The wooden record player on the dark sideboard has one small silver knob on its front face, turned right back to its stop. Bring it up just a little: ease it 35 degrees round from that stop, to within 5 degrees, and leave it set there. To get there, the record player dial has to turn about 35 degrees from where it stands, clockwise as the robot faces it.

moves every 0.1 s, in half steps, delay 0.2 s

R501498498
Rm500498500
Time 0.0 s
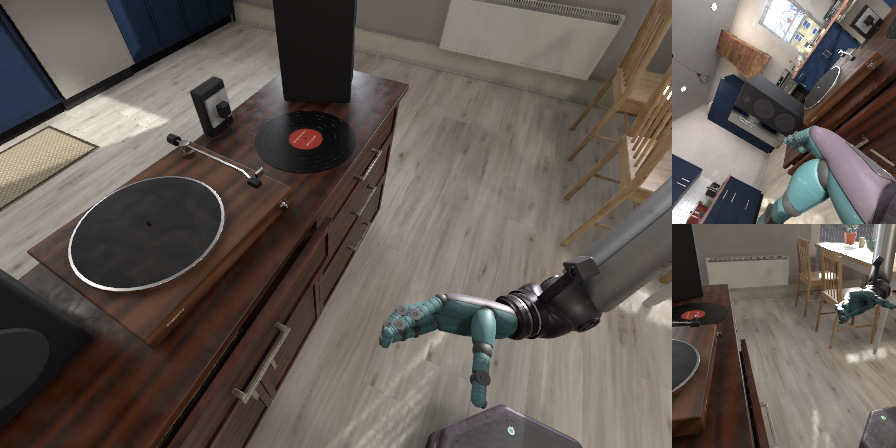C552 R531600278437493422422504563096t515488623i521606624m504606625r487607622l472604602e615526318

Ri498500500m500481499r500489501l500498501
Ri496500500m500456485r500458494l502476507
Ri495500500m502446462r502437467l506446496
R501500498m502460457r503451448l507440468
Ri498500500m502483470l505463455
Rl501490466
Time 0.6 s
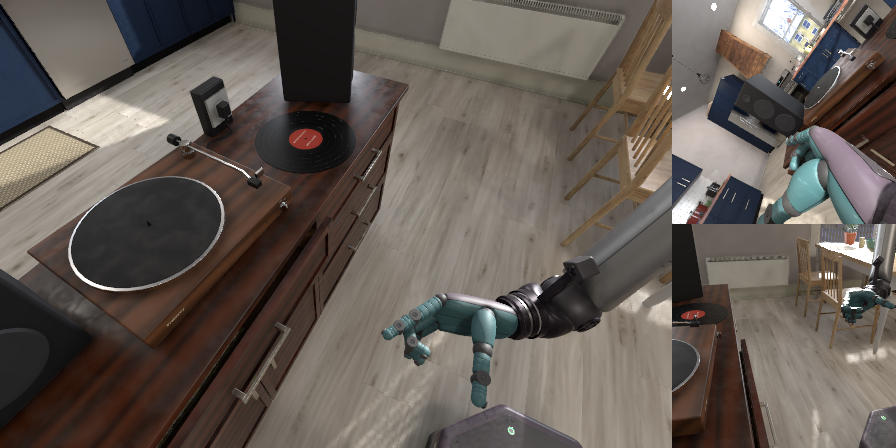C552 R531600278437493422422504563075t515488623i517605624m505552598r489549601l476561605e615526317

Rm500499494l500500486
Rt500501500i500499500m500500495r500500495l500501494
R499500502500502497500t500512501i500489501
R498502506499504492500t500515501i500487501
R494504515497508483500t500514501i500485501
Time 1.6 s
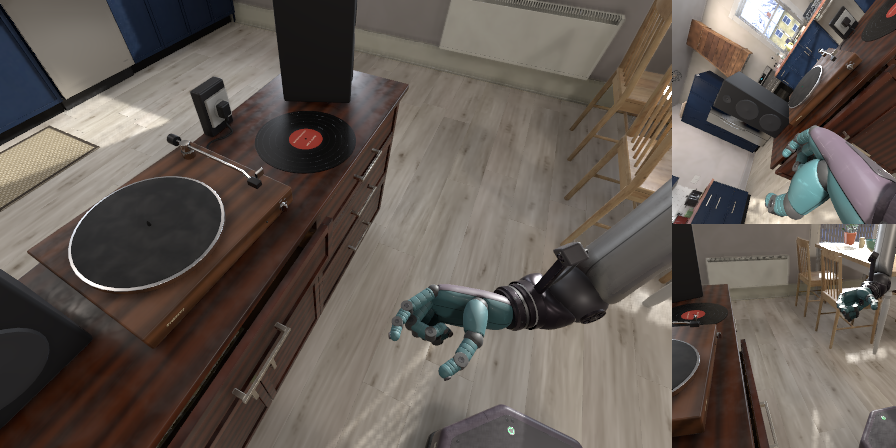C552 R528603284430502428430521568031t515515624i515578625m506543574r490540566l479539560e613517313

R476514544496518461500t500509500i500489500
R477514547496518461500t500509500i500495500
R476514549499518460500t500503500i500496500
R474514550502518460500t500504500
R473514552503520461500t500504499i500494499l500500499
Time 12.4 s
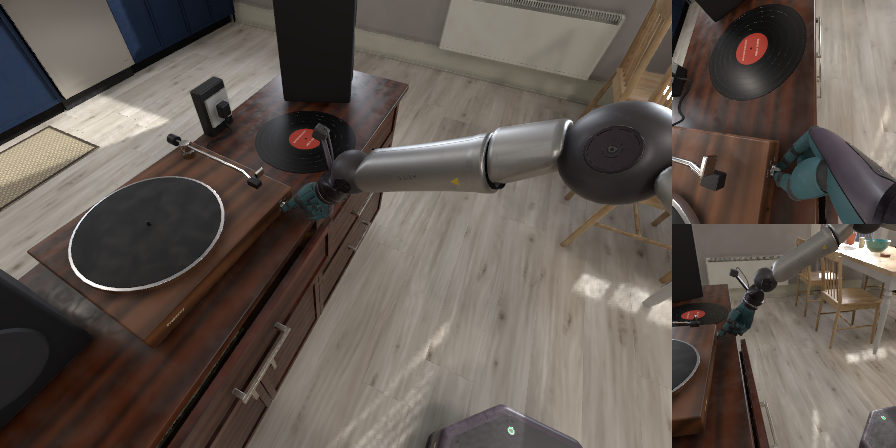C552 R476640375415553496538567564000t515540624i516555626m506545563r490543556l478542551e572550312

hold
hold
hold
hold
Rt504523490i504478490
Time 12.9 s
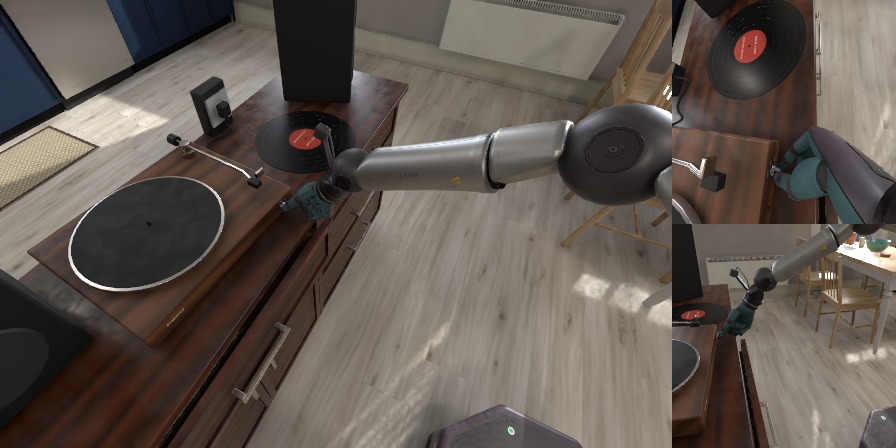C552 R476640375415552495538568563000t515540624i516555626m506545563r490543556l478542551e573551313

Rt503519493i503482493
Rt503516494i503485494
Rt503513495i502487495
Rt503512496i502489496
Rt503511496i502490496
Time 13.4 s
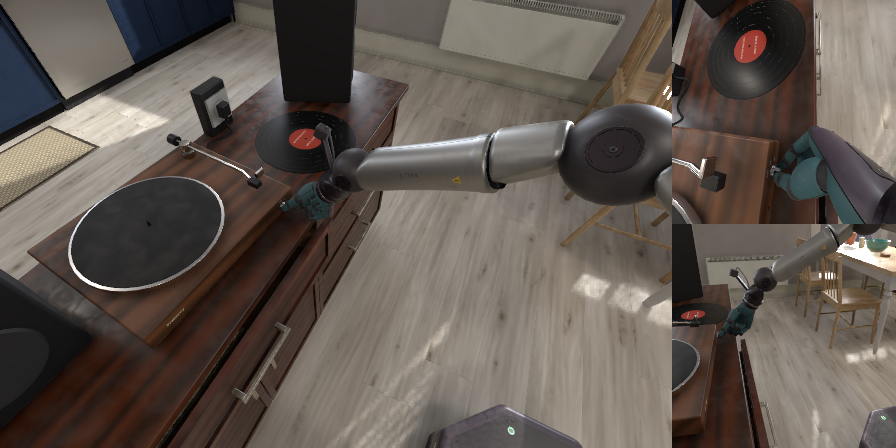C552 R476640375415552495538568563000t515540624i516556626m506545563r490543556l478542551e573551313

Rt502510497i501491497
R500498500
Rt502509497i501492497
hold
hold
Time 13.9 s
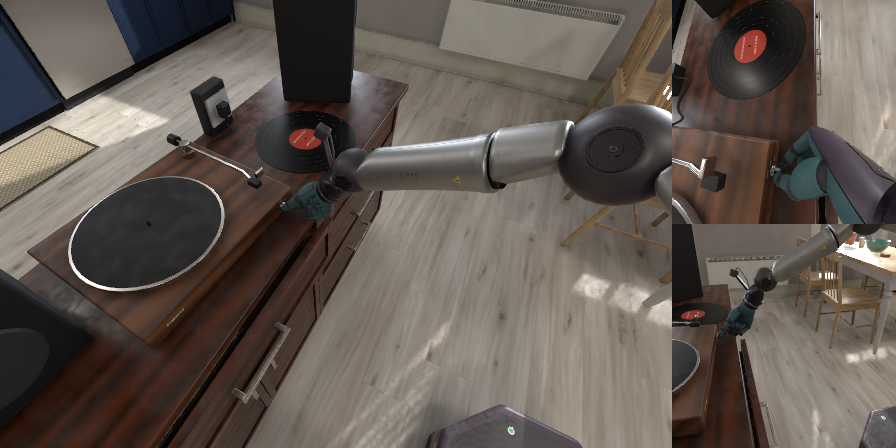C552 R476640375415552495538568563000t515539624i516556626m506545563r490543556l478542551e573552313

Ri501493498
hold
Rt502508498
R501498498m500500501r500500501l501499501
hold
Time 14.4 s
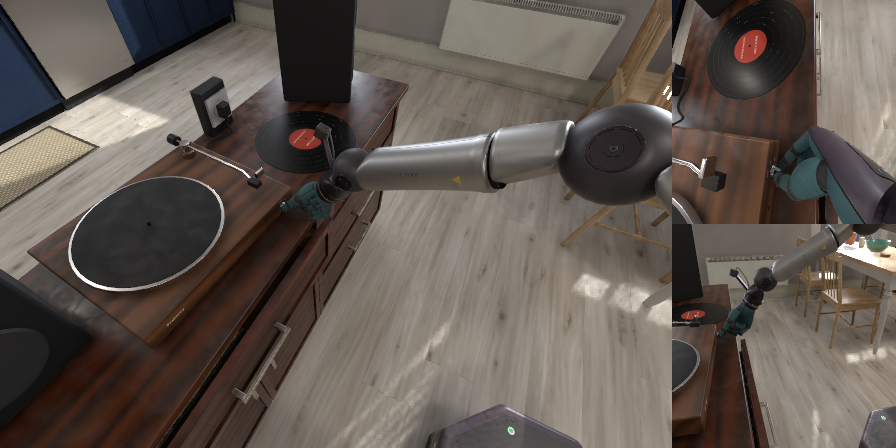C552 R476640375415552495538568563000t515539624i516556626m506545563r490543556l478542551e573551313

hold
hold
hold
R501498498
hold
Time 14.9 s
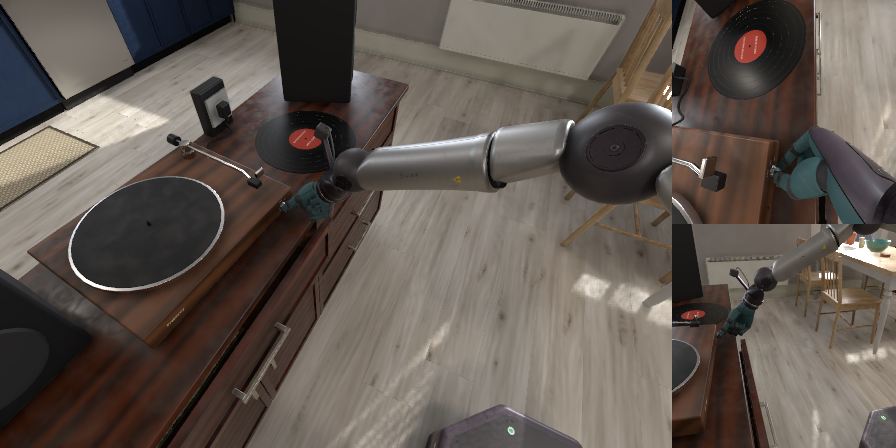C552 R476640375415552495538568563000t515539625i516556626m506545564r490543557l479541552e573551313

hold
hold
Rt502505499i501495499
Rt500501500i500499500
R500500500t500498500i500502500
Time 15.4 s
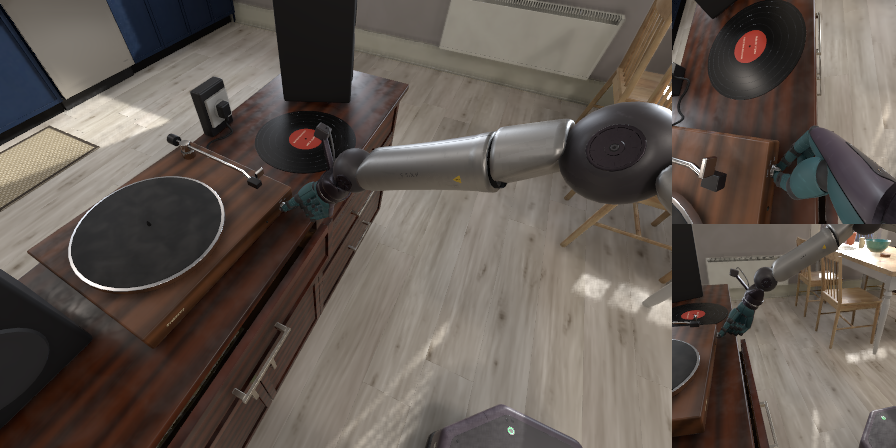C552 R476640375415552495538568563000t515539625i516556626m506545564r490543557l479541552e573551313

Rt500496500i499504500
Rt500492499i499508499m500500502r500499501l500500501
R501500498t501479499i499521499m500499505r500498504l500499502
Rt501482499i499523498m500500504r500499504l500498505
Rt501490500i500512500m500499506
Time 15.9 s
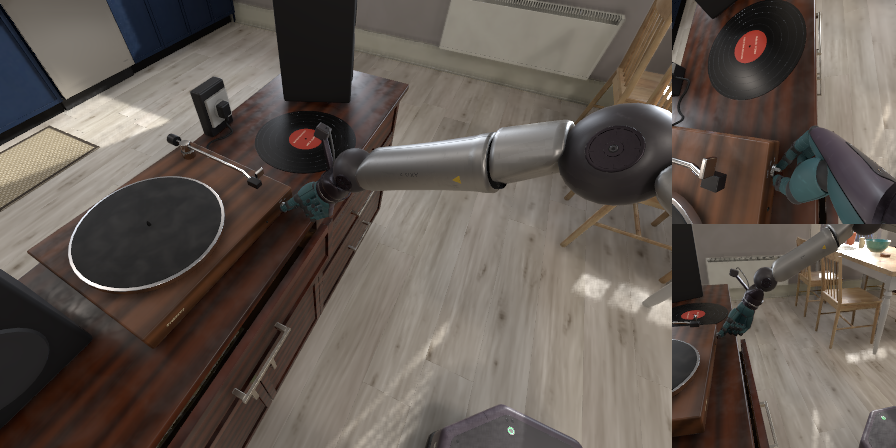C552 R476640375415552495538568563005t514533624i515561625m506545565r490542558l478541553e573551313

Rt500498500i500500501m500499505r500500502l500500503
Rr500500502l501500502
Rt500501500i500496500m500500502
R502498497r500500502l500500502
R508496496r500500502
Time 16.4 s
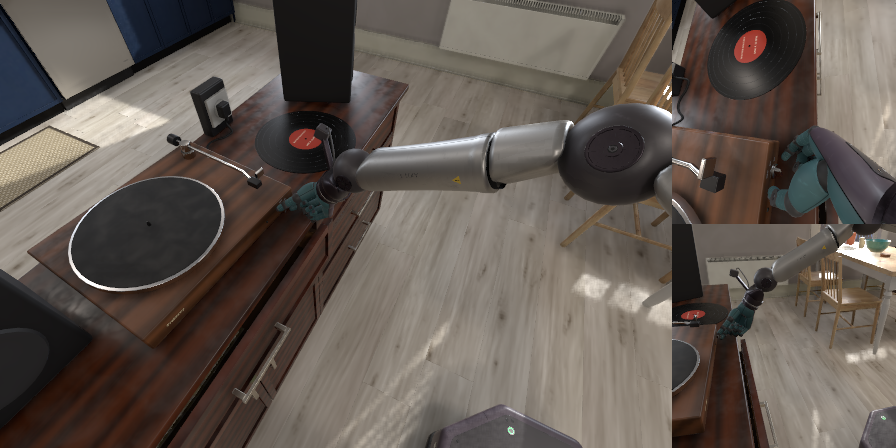C552 R476641375415552495538568563025t515519624i515575626m506543573r490541563l479539558e573551313

R516494494l500500501
R527490492r500499501
R541484487r500499501
R556478486
R570476483
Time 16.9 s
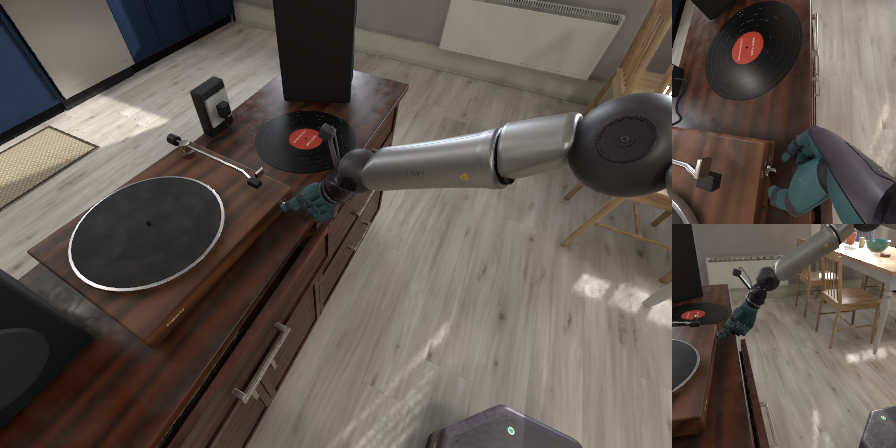C552 R479640374415552495538568563024t515519624i515574625m506543574r490540565l479539560e575549314

R577474481
R575474480
R567476481
R551482487
R533488491
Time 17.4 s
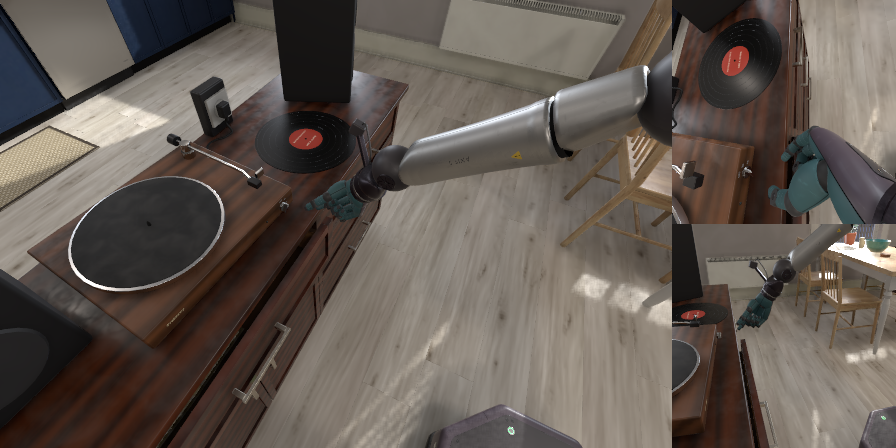C552 R495634370415552495538568563024t515519624i515574625m506543574r490540566l479539560e586533315

hold
R505496496
hold
hold
hold
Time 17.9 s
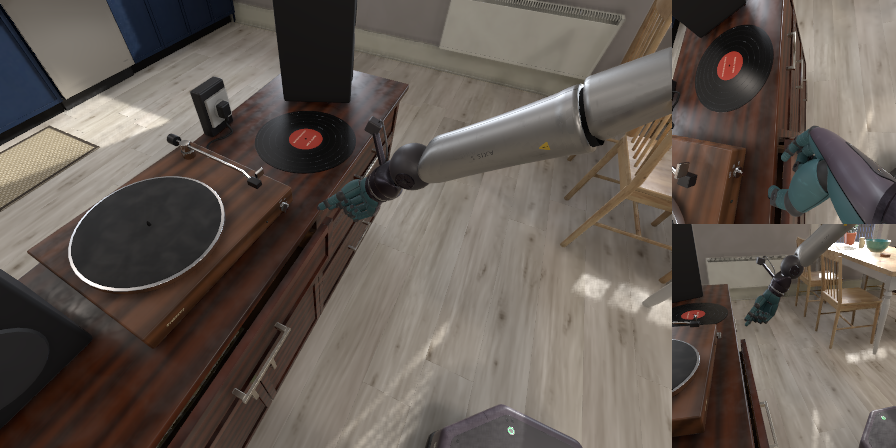C552 R499633369415552495537568563024t515519624i515574625m506543574r490540566l479539560e589530315

hold
hold
R500498497
hold
hold
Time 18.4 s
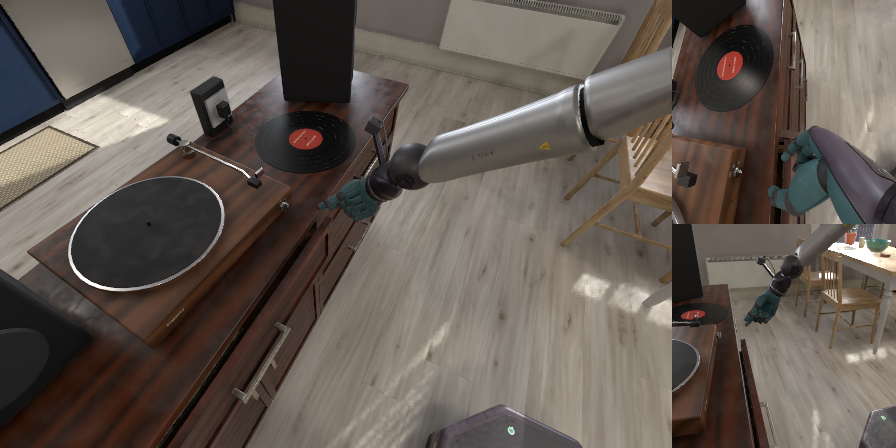C552 R499633369415552495537568563024t515519624i515574625m506543574r490540566l479539560e589530315

hold
hold
hold
hold
hold
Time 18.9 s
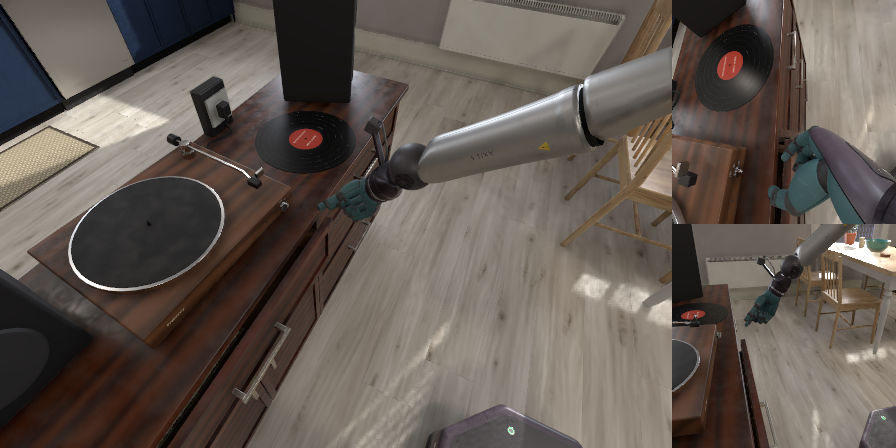C552 R499633369415552495537568563024t515519624i515574625m506543574r490540566l479539560e589530315

hold
hold
hold
hold
hold
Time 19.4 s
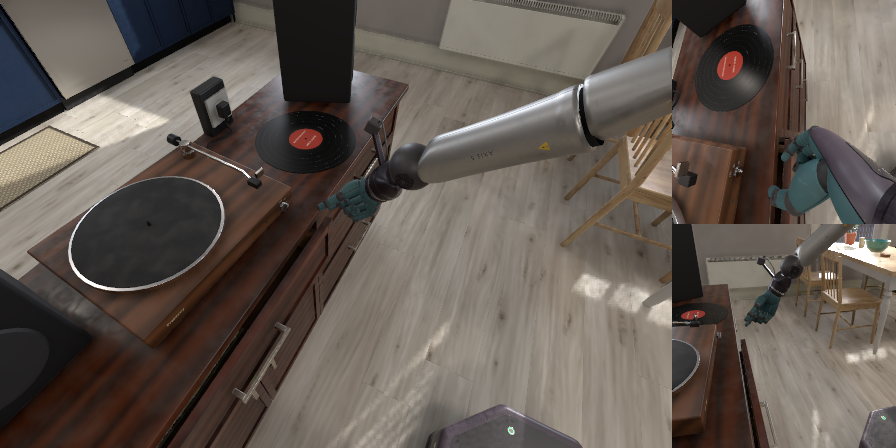C552 R499633369415552495537568563024t515519624i515574625m506543574r490540566l479539560e589530315

hold
hold
hold
hold
hold
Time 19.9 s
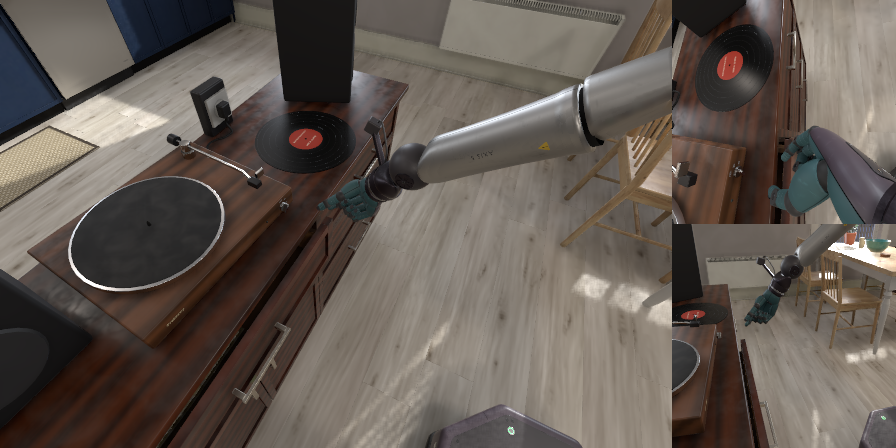C552 R499633369415552495537568563024t515519624i515574625m506543574r490540566l479539560e589530315

hold
hold
hold
hold
hold
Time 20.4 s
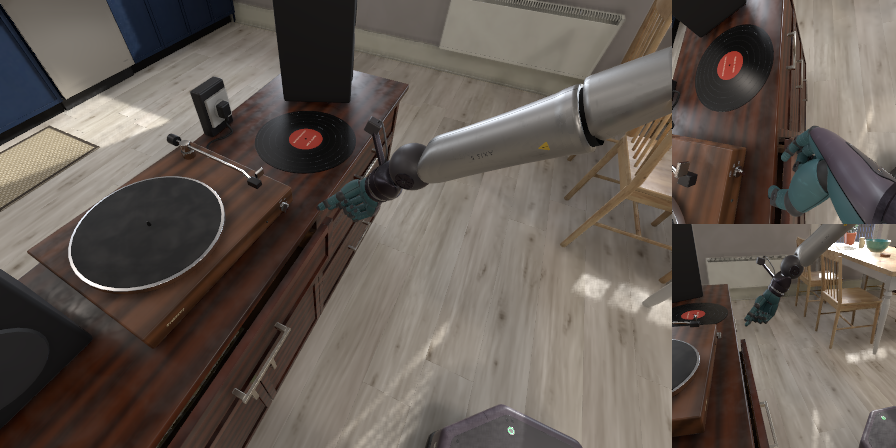C552 R499633369415552495537568563024t515519624i515574625m506543574r490540566l479539560e589530315

hold
hold
hold
hold
hold
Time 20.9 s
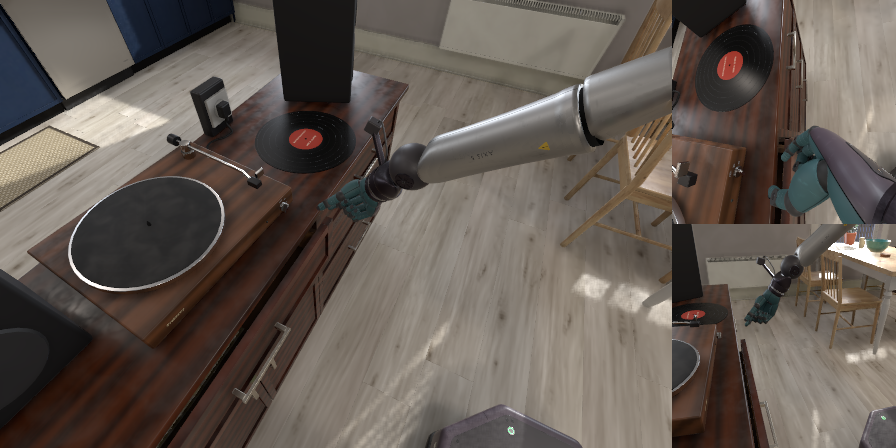C552 R499633369415552495537568563024t515519624i515574625m506543574r490540566l479539560e589530315

hold
hold
hold
hold
hold
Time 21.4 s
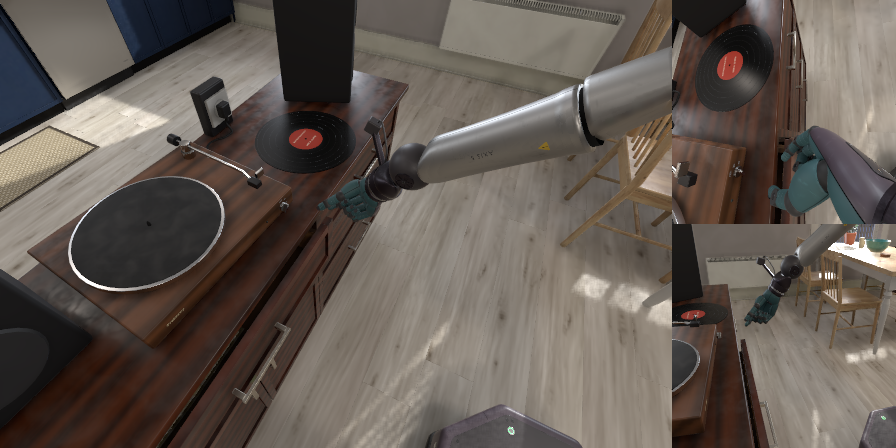C552 R499633369415552495537568563024t515519624i515574625m506543574r490540566l479539560e589530315

hold
hold
hold
hold
hold
